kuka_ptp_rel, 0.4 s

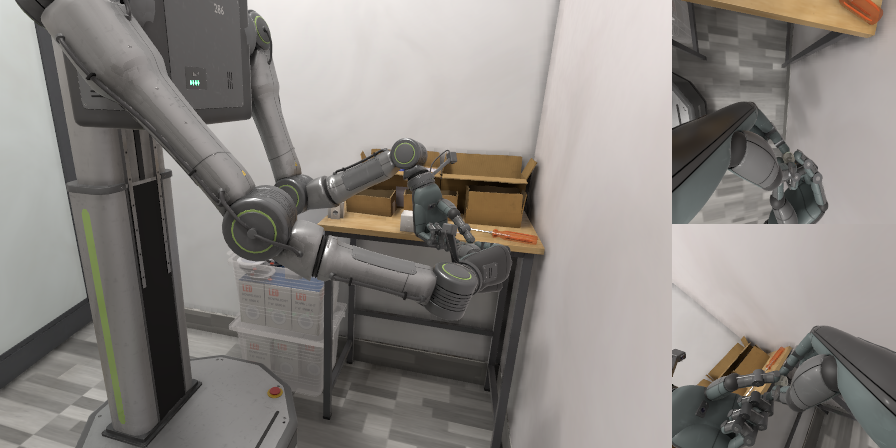R joints 36 -4 43 93 -58 -20, 689 104 822, -30 94 -13, 95 31 4, 6, tips 18 39 149, 18 74 149, 7 52 88, -12 48 78, -25 47 71. L joints 18 -4 102 11 -88 135, 680 117 822, 67 -66 -35, 9 -40 91, 6, tips 19 -38 148, 19 -71 149, 8 -53 80, -12 -50 71, -26 -48 64. Torso joints 750. Camera 635 -775 1136, -26 91 -31, 96 28 2

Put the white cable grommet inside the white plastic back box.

R: GRIP(0.0)
R: SET_thumb({thumb_x 0.5, thumb_y 5.3, thumb_z -2.0})
R: SET_index({index_x 1.5, index_y -5.3, index_z -1.7})
R: SET_middle({middle_x 0.1, middle_y 0.3, middle_z -5.1})
R: SET_ring({ring_x 0.1, ring_y 0.0, ring_z -3.2})
R: SET_little({little_x 0.5, little_y 0.6, little_z -2.9})
L: PTP_REL {A1 0.01, A2 0.06, A3 -0.03, A4 0.06, A5 0.03, A6 0.01}
L: GRIP(3.7)
L: SET_thumb({thumb_x -0.9, thumb_y 3.1, thumb_z 1.0})
L: SET_index({index_x -0.6, index_y -3.2, index_z 1.4})
